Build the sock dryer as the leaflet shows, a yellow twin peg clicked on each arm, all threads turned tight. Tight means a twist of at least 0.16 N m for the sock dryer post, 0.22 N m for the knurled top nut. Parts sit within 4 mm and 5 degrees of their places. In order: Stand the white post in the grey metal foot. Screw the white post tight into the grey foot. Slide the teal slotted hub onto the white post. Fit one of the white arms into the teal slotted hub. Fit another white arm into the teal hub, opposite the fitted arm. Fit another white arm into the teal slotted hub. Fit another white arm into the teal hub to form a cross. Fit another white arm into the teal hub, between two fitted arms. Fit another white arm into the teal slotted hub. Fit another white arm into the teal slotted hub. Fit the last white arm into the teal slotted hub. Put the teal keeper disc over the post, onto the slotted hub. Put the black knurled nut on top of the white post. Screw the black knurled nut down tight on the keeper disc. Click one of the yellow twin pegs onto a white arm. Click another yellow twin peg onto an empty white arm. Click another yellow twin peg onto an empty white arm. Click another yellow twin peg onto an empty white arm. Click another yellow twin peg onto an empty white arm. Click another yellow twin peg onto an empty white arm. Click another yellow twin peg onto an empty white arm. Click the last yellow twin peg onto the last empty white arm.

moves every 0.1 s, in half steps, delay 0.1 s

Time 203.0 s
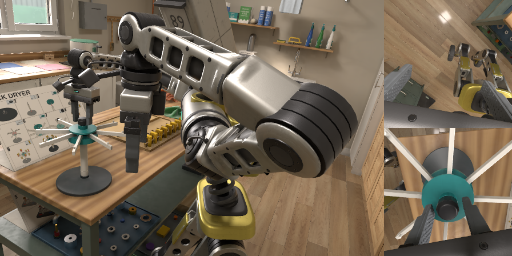C522 R416598475500600500401500513045e455557535 L483565365500600500496500600110e536527320

R500500500500392500500
R500500500500392500500
R500500500500392500500
R500500500500392500500
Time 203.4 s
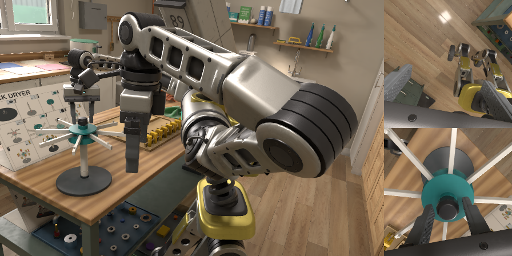C522 R416598475500600500422500437045e455559534 L483565365500600500496500600110e536527320

R500500500500392500500e500500500
R500500500500392500500
R500500500500392500500
R500500500500392500500
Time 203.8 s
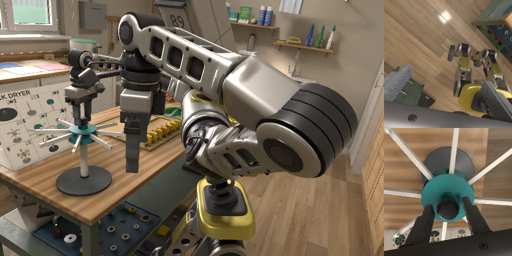C522 R416598475500600500492500400045e455560534 L483565365500600500496500600110e536527320

R500500500500392500500
R500500500500398500500
R500500500502436500500
hold
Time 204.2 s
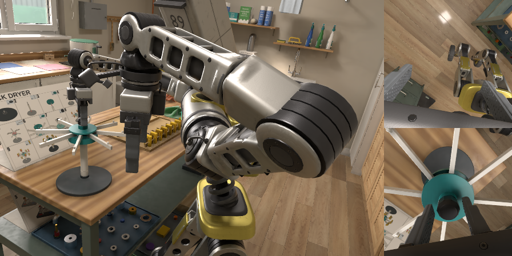C522 R416598476500600500562500422045e454561534 L483565365500600500496500600110e536527320

R500500500500496500500
R500500500
hold
R500500500500502500460
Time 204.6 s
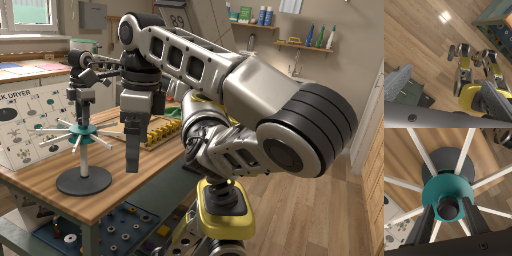C522 R416598475500600500565500424045e454561534 L483565365500600500496500600110e536527320

R500500500500502500460
R500500500500500500468
hold
R500500500500508500500
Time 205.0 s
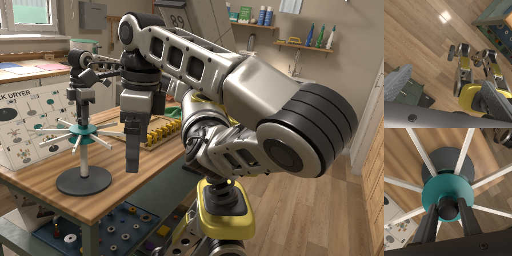C522 R416598475500600500565500424031e454561534 L483565365500600500496500600110e536527320

R500500500500544500500e502494502
R500500500500584500500
R500500500500604500500
R500500500500608500500
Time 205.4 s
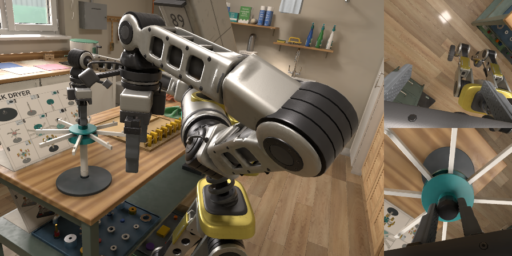C522 R416598475500600500528500404031e454560534 L483565365500600500496500600110e536527320

R500500500500610500500e502490500
R500500500500610500500
R500500500500608500500
R500500500500608500500
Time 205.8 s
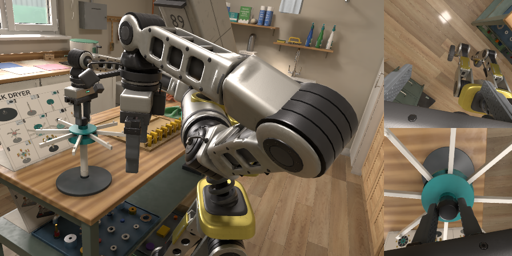C522 R416598475500600500459500409031e455559534 L483565365500600500496500600110e536527320

R500500500500608500500
R500500500500608500500
R500500500500608500500e502488500
R500500500500610500500
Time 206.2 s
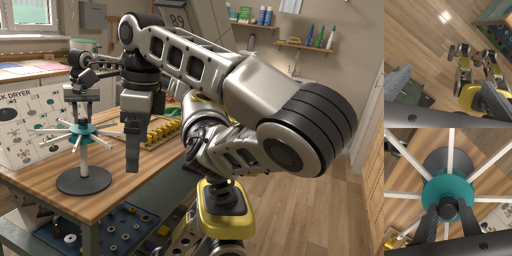C522 R416599475500600500403500476031e455557534 L483565365500600500496500600110e536527320

R500500500500610500500
R500500500500608500500
R500500500500608500500
R500500500500608500500
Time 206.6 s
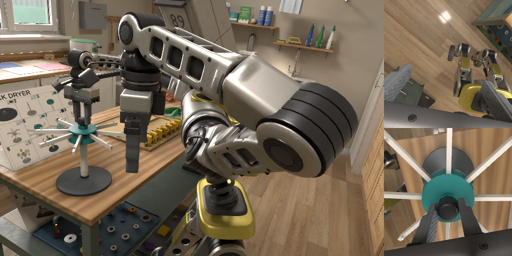C522 R416599475500600500411500545031e455556535 L483565365500600500496500600110e536527320

R500500500500608500500e504486501
R500500500500608500500
R500500500500608500500
R500500500500610500500
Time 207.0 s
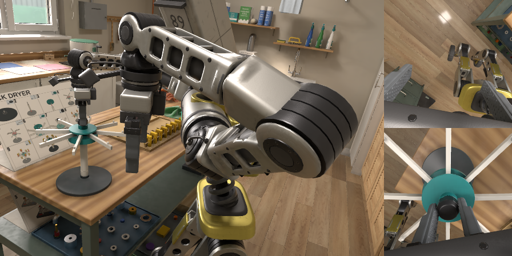C522 R416599475500600500480500598031e456554535 L483565365500600500496500600110e536527320

R500500500500610500500
R500500500500608500500
R500500500500608500500
R500500500500608500500
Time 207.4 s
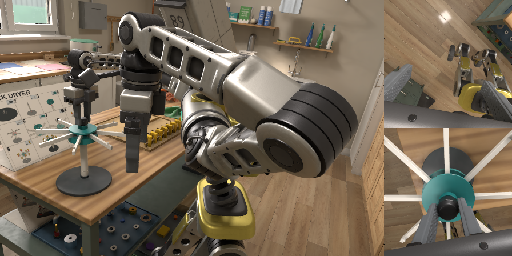C522 R416599475500600500557500582031e456553535 L483565365500600500496500600110e536527320

R500500500500608500500e502486498
R500500500500608500500
R500500500500608500500
R500500500500602500500
